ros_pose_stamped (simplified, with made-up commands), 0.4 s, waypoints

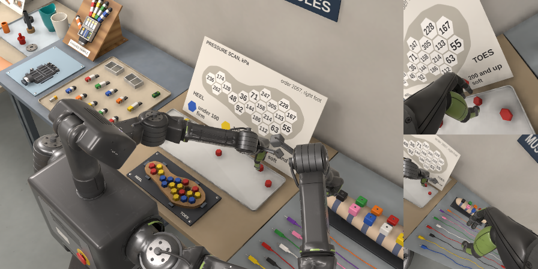R 423 -333 359, -18 3 -98, 98 -2 -18, 38, tips 15 21 124, 24 73 125, 6 73 125, -10 40 66, -21 39 59. L 649 1 43, 0 0 -100, -95 -32 0, 19, tips 15 -23 124, 15 -71 125, 6 -44 74, -10 -41 66, -22 -39 60. Base. Camera -285 -708 1373, 48 51 -71, 70 -71 -4
right_pose: {position: {x: 0.4235, y: -0.3328, z: 0.3590}, orientation: {x: -0.712, y: -0.696, z: 0.055, w: 0.075}}
right_gripper: {position: 0.0377}
right_thumb: {thumb_x: 0.0150, thumb_y: 0.0207, thumb_z: 0.1241}
right_index: {index_x: 0.0237, index_y: 0.0733, index_z: 0.1252}
right_middle: {middle_x: 0.0063, middle_y: 0.0734, middle_z: 0.1254}
right_ring: {ring_x: -0.0096, ring_y: 0.0400, ring_z: 0.0656}
right_little: {little_x: -0.0212, little_y: 0.0388, little_z: 0.0593}
left_pose: {position: {x: 0.6489, y: 0.0011, z: 0.0430}, orientation: {x: -0.813, y: 0.582, z: 0.002, w: 0.001}}
left_gripper: {position: 0.0195}
left_thumb: {thumb_x: 0.0154, thumb_y: -0.0226, thumb_z: 0.1244}
left_index: {index_x: 0.0151, index_y: -0.0707, index_z: 0.1252}
left_middle: {middle_x: 0.0064, middle_y: -0.0435, middle_z: 0.0737}
left_ring: {ring_x: -0.0103, ring_y: -0.0406, ring_z: 0.0655}
left_little: {little_x: -0.0218, little_y: -0.0387, little_z: 0.0598}
base: {forward: 0.0000, left: 0.0000, turn_left: 0.000}

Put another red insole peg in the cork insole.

right_pose: {position: {x: 0.4235, y: -0.3321, z: 0.3592}, orientation: {x: -0.712, y: -0.696, z: 0.055, w: 0.075}}
right_gripper: {position: 0.0376}
right_thumb: {thumb_x: 0.0150, thumb_y: 0.0208, thumb_z: 0.1241}
right_index: {index_x: 0.0235, index_y: 0.0739, index_z: 0.1250}
right_middle: {middle_x: 0.0062, middle_y: 0.0735, middle_z: 0.1251}
right_ring: {ring_x: -0.0096, ring_y: 0.0403, ring_z: 0.0653}
right_little: {little_x: -0.0210, little_y: 0.0389, little_z: 0.0590}
left_pose: {position: {x: 0.6113, y: 0.1222, z: 0.0488}, orientation: {x: -0.686, y: 0.728, z: 0.000, w: -0.002}}
left_gripper: {position: 0.0199}
left_thumb: {thumb_x: 0.0153, thumb_y: -0.0224, thumb_z: 0.1241}
left_index: {index_x: 0.0150, index_y: -0.0710, index_z: 0.1251}
left_middle: {middle_x: 0.0061, middle_y: -0.0437, middle_z: 0.0732}
left_little: {little_x: -0.0215, little_y: -0.0386, little_z: 0.0598}
